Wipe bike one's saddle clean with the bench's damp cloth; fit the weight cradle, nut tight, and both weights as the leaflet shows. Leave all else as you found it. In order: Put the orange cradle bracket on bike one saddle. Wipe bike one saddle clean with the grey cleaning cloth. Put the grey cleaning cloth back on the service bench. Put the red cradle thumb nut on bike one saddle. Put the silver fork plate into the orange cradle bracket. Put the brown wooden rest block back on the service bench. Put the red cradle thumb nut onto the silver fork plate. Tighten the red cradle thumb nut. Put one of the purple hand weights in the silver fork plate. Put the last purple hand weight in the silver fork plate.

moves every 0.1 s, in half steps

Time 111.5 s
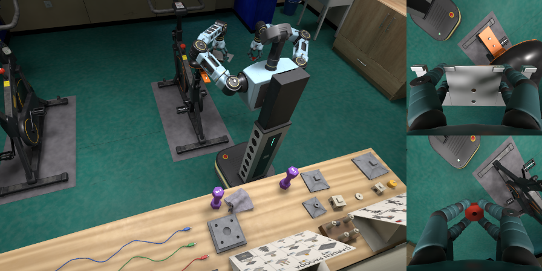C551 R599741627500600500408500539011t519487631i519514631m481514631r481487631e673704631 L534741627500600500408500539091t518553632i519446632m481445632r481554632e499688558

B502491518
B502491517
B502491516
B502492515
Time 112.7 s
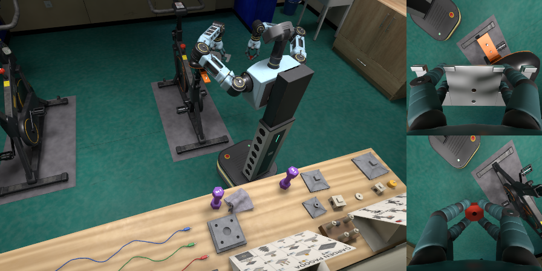C551 R595741631500600500405500530011t519487631i519514631m481514631r481487631e669704642 L530741624500600500405500530091t518553632i519446632m481445632r481554632e502688553

B501497506
B501496508
B501495511
B502493513
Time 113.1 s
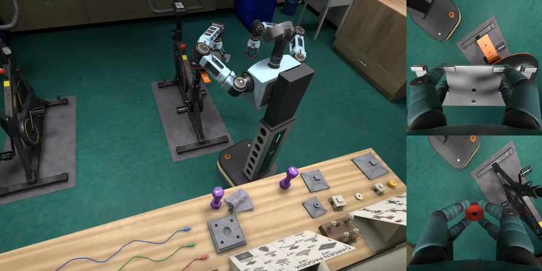C551 R594741632500600500404500528011t519487631i519514631m481514631r481487631e667704644 L529741624500600500404500528091t518553632i519446632m481445632r481554632e502688551

B502492514
B502492515
B502492517
B503491518
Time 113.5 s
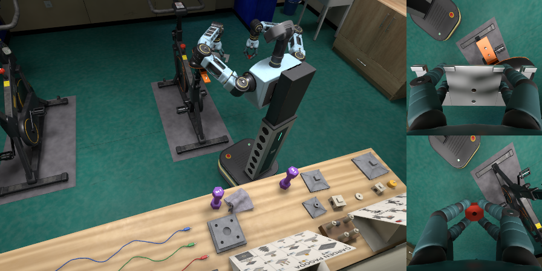C551 R592741633500600500403500524011t519487631i519514631m481514631r481487631e665704649 L528741622500600500403500524091t518553632i519446632m481445632r481554632e504688549

B502490518
B502491517
B502491517
B502492516
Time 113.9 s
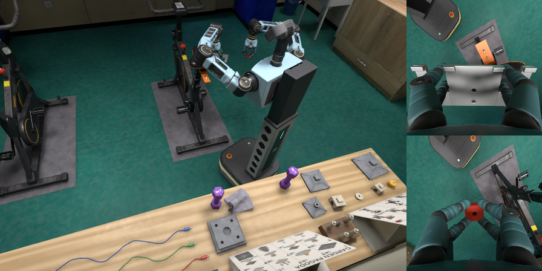C551 R590741635500600500402500519011t519487631i519514631m481514631r481487631e661704654 L526741621500600500402500519091t518553632i519446632m481445632r481554632e506688546

B502492515
B502493513
B502494511
B501495509
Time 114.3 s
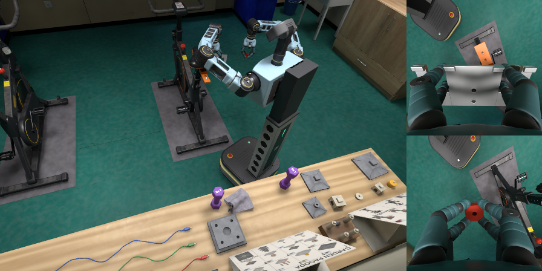C551 R588741636500600500401500515011t519487631i519514631m481514631r481487631e659704658 L524741619500600500401500515091t518553632i519446632m481445632r481554632e508688544

B501497507
B500498504
hold
B500499502
